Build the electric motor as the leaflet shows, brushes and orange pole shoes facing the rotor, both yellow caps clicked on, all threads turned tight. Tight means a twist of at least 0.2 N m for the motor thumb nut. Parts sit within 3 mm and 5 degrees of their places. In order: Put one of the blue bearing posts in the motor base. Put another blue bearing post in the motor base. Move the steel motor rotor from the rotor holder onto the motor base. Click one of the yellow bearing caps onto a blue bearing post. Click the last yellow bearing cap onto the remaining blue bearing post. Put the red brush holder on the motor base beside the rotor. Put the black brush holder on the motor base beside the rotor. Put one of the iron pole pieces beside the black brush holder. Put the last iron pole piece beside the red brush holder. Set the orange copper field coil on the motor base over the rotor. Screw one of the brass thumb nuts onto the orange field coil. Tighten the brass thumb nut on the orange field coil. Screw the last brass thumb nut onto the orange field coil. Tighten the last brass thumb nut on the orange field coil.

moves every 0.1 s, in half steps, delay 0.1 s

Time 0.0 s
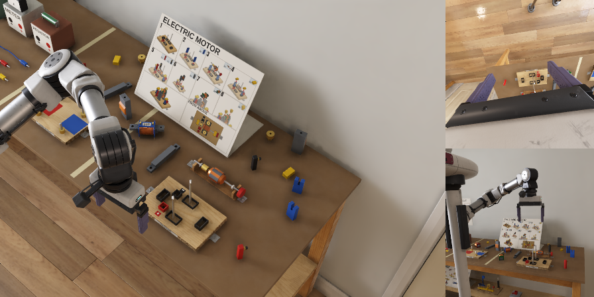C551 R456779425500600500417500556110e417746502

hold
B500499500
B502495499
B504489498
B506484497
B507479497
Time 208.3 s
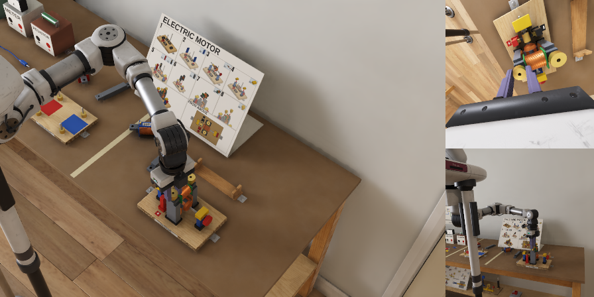C551 R480836479499600500577501564026e435771556

R500500500500500500500
hold
hold
hold
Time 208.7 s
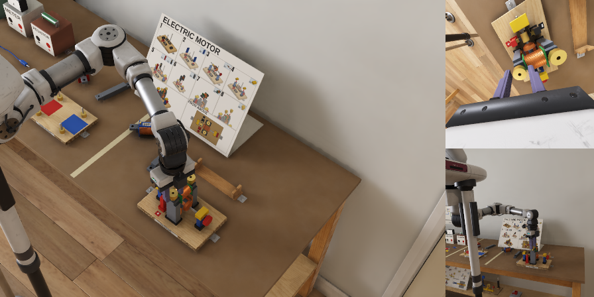C551 R480837479499600500579501561034e435771556

R500500500500452500500e500502500
R500500500500404500500
R500500500500380500500
R500498500500380500500
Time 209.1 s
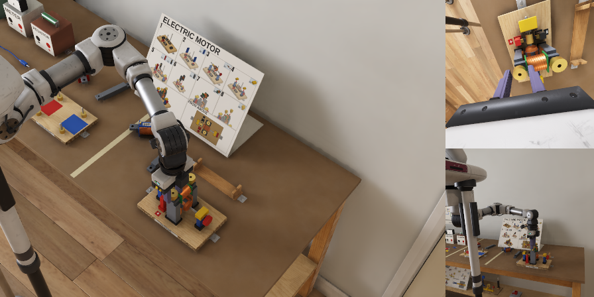C551 R480837479500600500556500583034e435771556

R500500500500378500500
R500500500500378500500e500498500
R500500500500378498500
R500500500498380498500
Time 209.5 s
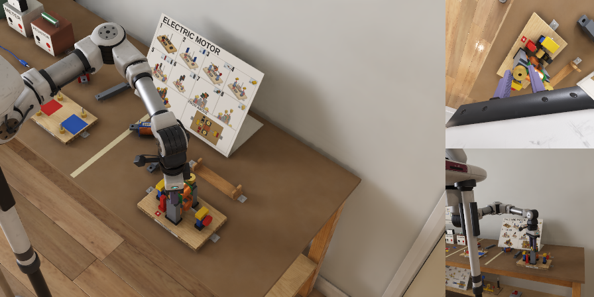C551 R480837479500600500474500597034e435769556

R500500500498380500500
R500500500498378500500
R500500500500378500500
R500500500500378500500
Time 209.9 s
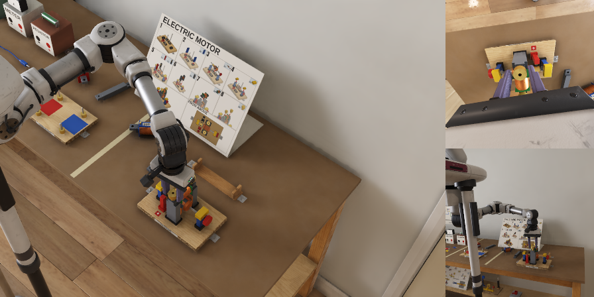C551 R480837479500600500410500545034e434768556

R500500500500378500500
R500500500498378500500
R500500500498380500500
R500500500500380500500e500494500
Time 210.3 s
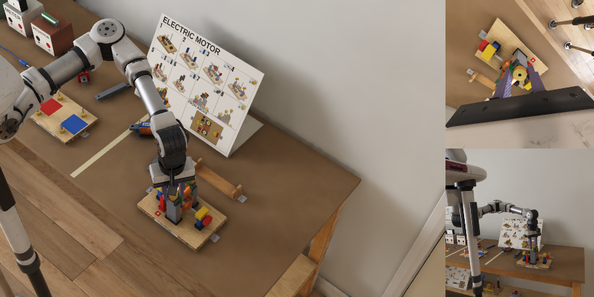C551 R480837479500600500408500461034e435765555

R500500500500378500500
R500500500500378500500
R500500500500378500500
R500500500500380500500
